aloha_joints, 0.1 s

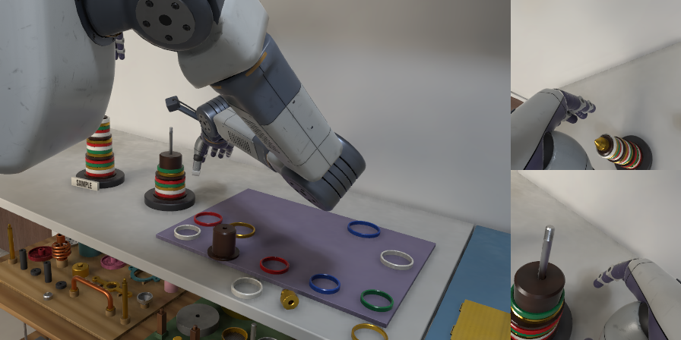R joints 36 32 -51 93 21 -52 58, 631 -115 98, 16 30 -94, 99 -3 16, 86, tips 15 13 109, 21 96 126, 4 131 118, -15 128 112, -33 115 94. L joints 83 31 -72 94 53 -85 58, 641 109 338, 0 0 -100, -100 0 0, 96, tips 15 12 123, 21 -106 124, 4 -106 125, -13 -107 122, -28 -104 102. Torso joints 802. Base. Camera -427 -375 468, 94 11 -32, 14 -99 7
[1.453, 0.549, -1.258, 1.641, 0.929, -1.492, 1.016, 1.00, 0.015, 0.012, 0.123, 0.021, -0.106, 0.124, 0.004, -0.106, 0.125, -0.013, -0.107, 0.122, -0.028, -0.104, 0.102, 0.627, 0.562, -0.885, 1.629, 0.373, -0.900, 1.015, 0.90, 0.015, 0.013, 0.109, 0.021, 0.096, 0.126, 0.004, 0.131, 0.118, -0.015, 0.128, 0.112, -0.033, 0.115, 0.094, 0.802, 0.000, 0.000, 0.000]

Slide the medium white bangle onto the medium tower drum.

[1.454, 0.549, -1.258, 1.642, 0.930, -1.493, 1.016, 1.00, 0.015, 0.012, 0.123, 0.021, -0.106, 0.124, 0.004, -0.106, 0.125, -0.013, -0.107, 0.122, -0.028, -0.104, 0.102, 0.560, 0.712, -0.854, 1.706, 0.427, -0.836, 1.015, 0.90, 0.015, 0.012, 0.109, 0.021, 0.096, 0.126, 0.004, 0.131, 0.119, -0.015, 0.128, 0.113, -0.034, 0.116, 0.093, 0.801, 0.000, 0.000, 0.000]
